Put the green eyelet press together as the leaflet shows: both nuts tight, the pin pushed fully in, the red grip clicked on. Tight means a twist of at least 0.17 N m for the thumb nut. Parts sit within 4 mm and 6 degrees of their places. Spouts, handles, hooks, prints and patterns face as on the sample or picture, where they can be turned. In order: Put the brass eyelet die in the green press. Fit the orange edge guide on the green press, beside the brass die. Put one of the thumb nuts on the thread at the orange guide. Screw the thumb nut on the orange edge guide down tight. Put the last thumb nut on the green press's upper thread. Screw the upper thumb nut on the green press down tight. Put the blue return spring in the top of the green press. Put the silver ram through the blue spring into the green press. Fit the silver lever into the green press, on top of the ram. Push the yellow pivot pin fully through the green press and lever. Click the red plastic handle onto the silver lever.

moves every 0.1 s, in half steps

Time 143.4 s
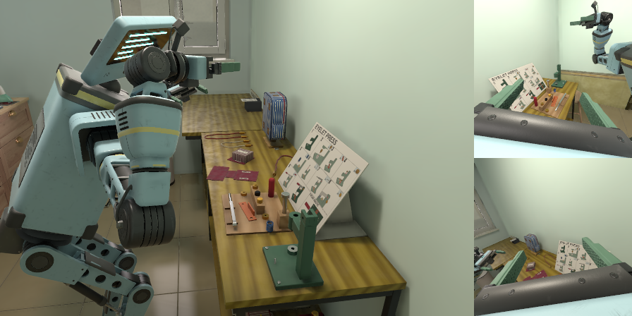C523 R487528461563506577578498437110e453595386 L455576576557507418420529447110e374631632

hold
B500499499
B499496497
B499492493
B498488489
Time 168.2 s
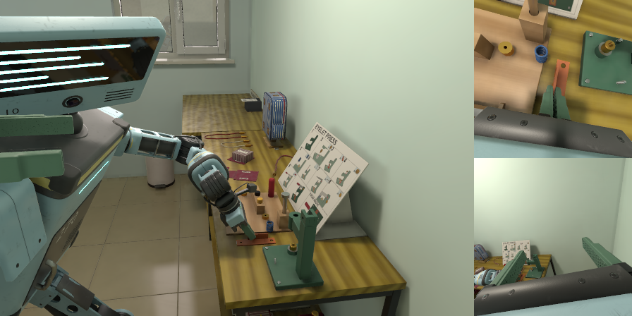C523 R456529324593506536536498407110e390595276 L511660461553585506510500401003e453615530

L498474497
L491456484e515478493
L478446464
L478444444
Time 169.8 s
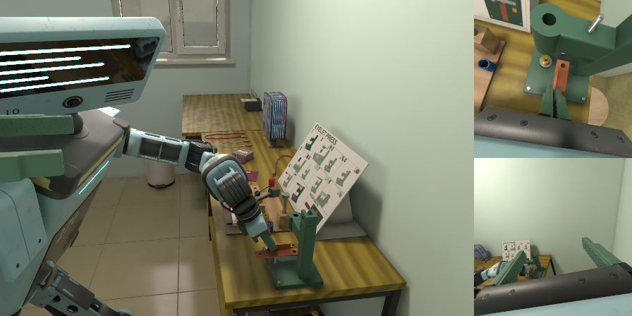C523 R456528324593506536536498407110e390595276 L524648433551586507514500401003e467609501

L532504503
L539504505500500497500
L539504505
L531508504
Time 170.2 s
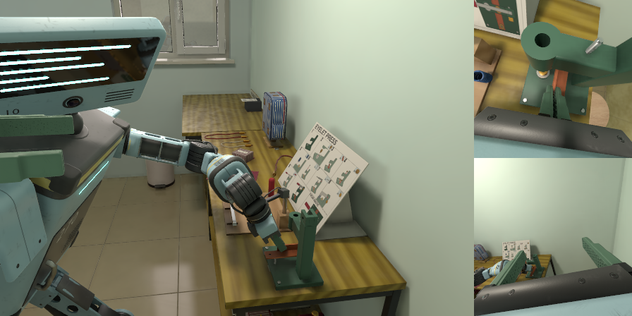C523 R457529324593506536536498407110e390595276 L532649434552585508514500401003e468608499

L522510503
L511514502
L503518500
L500520500
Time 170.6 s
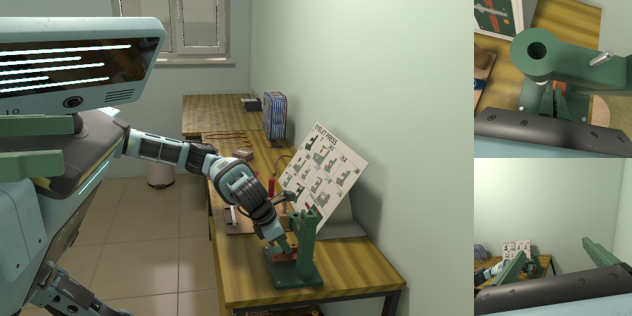C523 R456529324593506536536498407110e390595276 L535652435553585507513500401003e468609498

L500520500
L500520500
L500516500
L500510500
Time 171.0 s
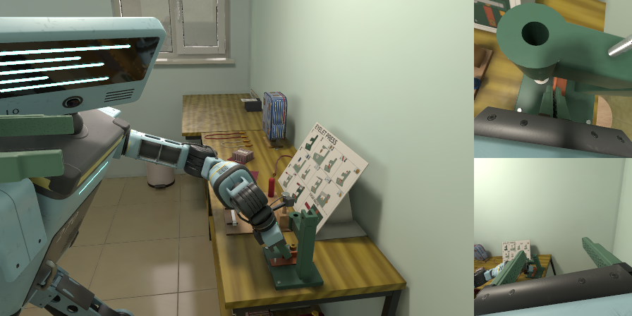C523 R456528324593506536536498407110e390595276 L535655435553585508513500401003e467611498

hold
hold
L500502500500500500511
hold
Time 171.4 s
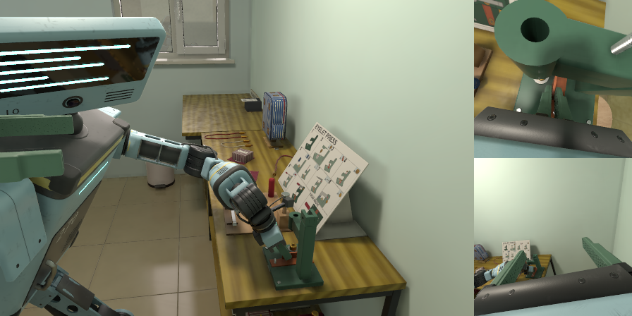C523 R456529324593506536536498407110e390595276 L535656435553584507513500401014e467612498

hold
hold
L500500500
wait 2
L490484497500500500523
L479466499
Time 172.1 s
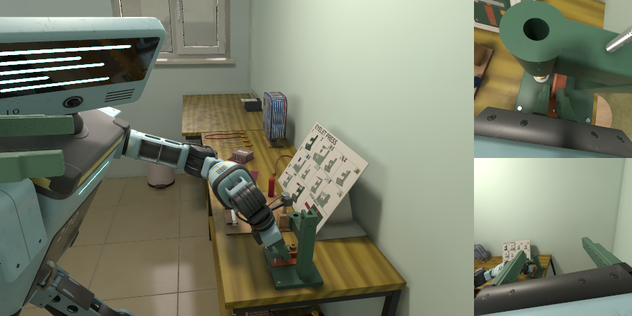C523 R457529324593506536536498407110e390595276 L533654434553584507513500401014e467611498

L467452510e502476526
L461450527
L462468559501500502500
L468490587
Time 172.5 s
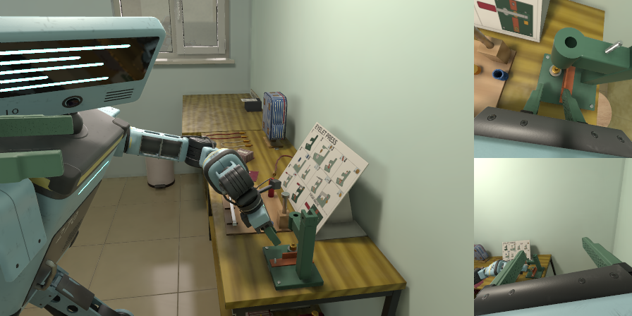C523 R456529324593506536536498407110e390595276 L526646443553585508513500401037e466607508

L471502600500502503500
L470504603
L469504601
L471502600
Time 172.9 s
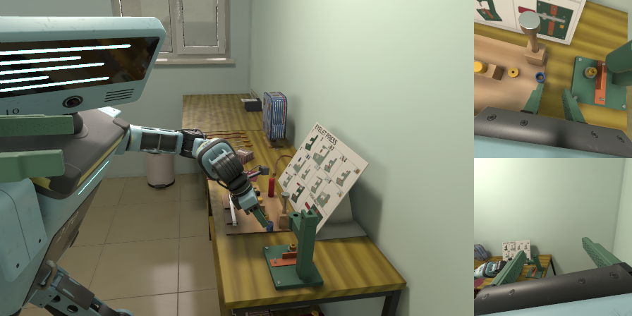C523 R456529324593506536536498407110e390595276 L519646466552585507513500401037e457608528

L471502600e440484583
L471504600500502503500
L471504600
L471504600
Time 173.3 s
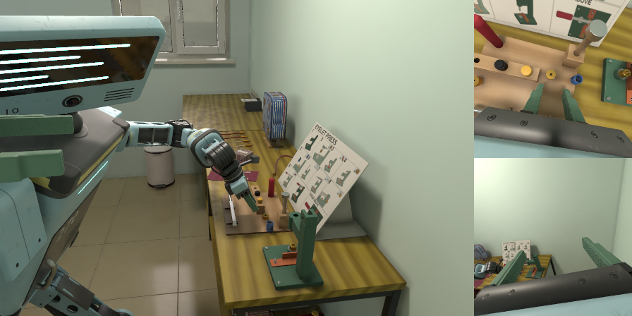C523 R456529324593506536536498407110e389595276 L513647488551586506511500401037e442604546

L471502600
L471502600
L471502600500502503500
L472502599
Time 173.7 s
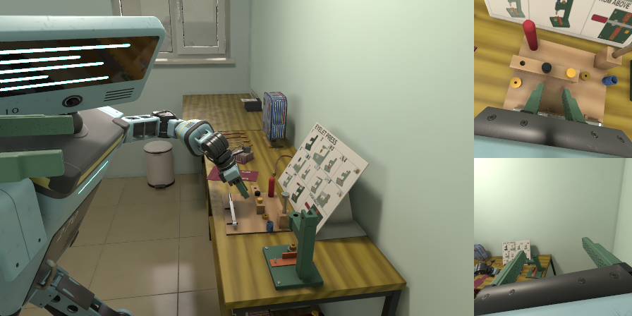C523 R456529324593506536536498407110e389595276 L506648510550586505511500401037e425599559

L475500592
L476502581
L483502561
L489500538
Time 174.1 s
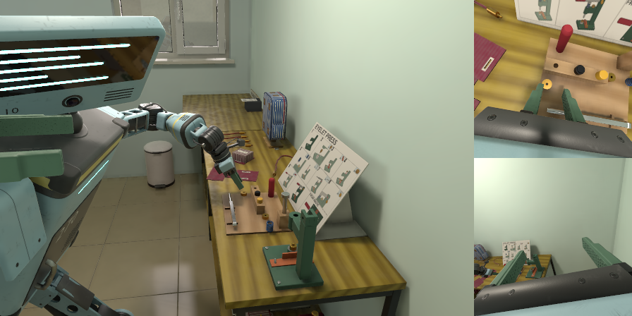C523 R456528324593506536536498407110e389595276 L502648526550587505511500401037e411593565

L495500519
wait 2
L500500500
L501502502
L505512504
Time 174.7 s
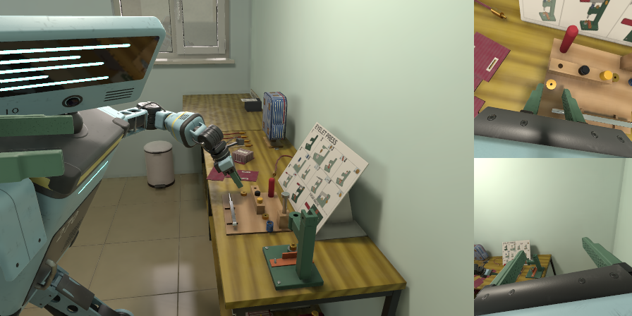C523 R456529324593506536536498407110e389595276 L501648527550587506511500401037e409592566

L510524503
L512528503
L515528503
L515528503
